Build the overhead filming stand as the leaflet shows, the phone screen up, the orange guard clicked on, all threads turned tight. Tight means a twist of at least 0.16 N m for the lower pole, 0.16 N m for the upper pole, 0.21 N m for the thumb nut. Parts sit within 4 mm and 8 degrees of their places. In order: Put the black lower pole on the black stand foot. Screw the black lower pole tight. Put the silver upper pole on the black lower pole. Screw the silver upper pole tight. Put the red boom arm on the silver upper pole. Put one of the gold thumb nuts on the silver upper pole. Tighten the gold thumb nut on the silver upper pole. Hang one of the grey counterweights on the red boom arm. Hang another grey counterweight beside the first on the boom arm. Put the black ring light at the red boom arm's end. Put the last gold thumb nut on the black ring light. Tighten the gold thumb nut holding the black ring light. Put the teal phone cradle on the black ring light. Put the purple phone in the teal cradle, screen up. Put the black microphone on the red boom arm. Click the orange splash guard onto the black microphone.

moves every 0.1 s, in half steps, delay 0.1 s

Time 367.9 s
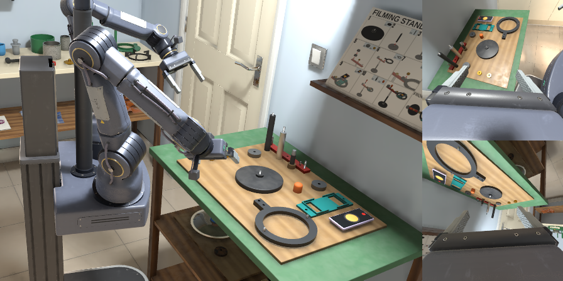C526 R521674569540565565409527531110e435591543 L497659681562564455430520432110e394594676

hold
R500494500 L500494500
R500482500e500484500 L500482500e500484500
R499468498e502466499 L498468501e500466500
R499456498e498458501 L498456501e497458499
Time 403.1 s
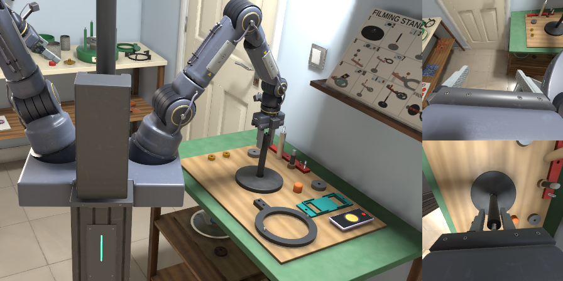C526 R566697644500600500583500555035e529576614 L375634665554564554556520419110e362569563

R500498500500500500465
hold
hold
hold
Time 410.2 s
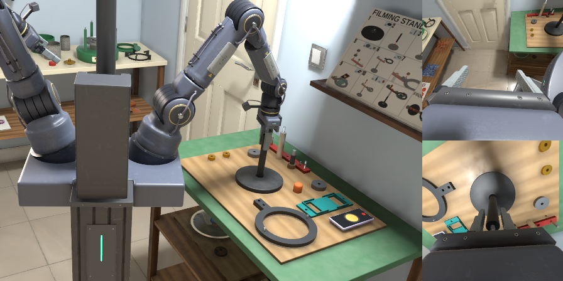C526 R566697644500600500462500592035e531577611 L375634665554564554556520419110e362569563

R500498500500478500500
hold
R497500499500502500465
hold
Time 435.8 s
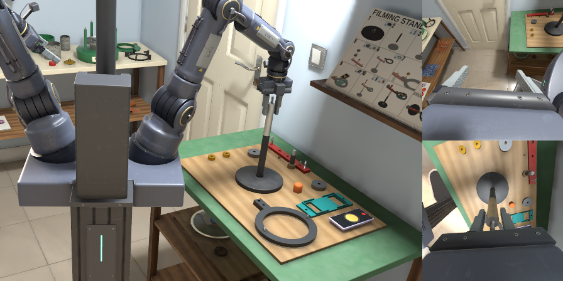C526 R567665645500600500585500552035e513567604 L375634665554564554556520419110e362569563

R499498498500436500500
hold
hold
R499500498500500500465
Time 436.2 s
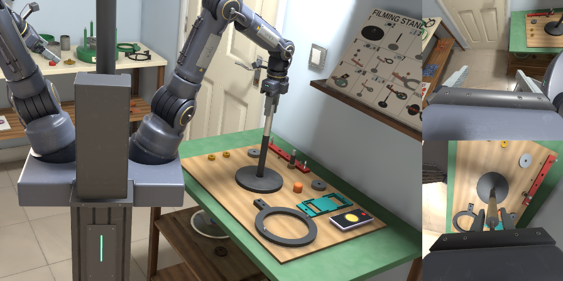C526 R567665644500600500559500581035e513567604 L375634665554564554556520419110e362569563

hold
hold
hold
hold
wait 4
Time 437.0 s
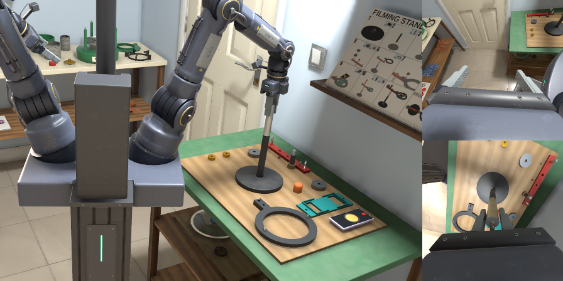C526 R567665644500600500559500581024e513567604 L375634665554564554556520419110e362569563

hold
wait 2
R500498500500544500500
R500498500500590500500
R499498498500604500500
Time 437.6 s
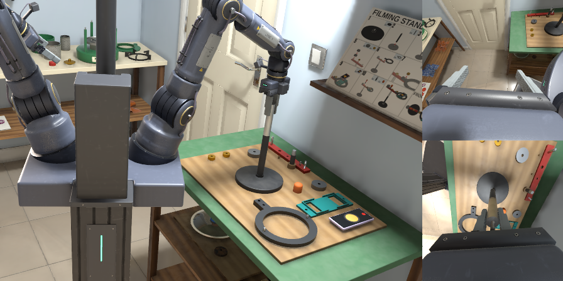C526 R567665644500600500582500557024e513567604 L375634665554564554556520419110e362569563

R499498498500606500500
R500498500500604500500
R500498500500606500500
R499498498500606500500
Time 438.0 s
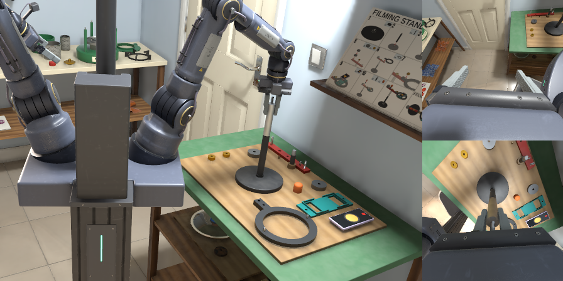C526 R567665644500600500598500480024e513567604 L375634665554564554556520419110e362569563

R499498498500606500500
R500498500500608500500
R500498500500606500500
R499498498500606500500
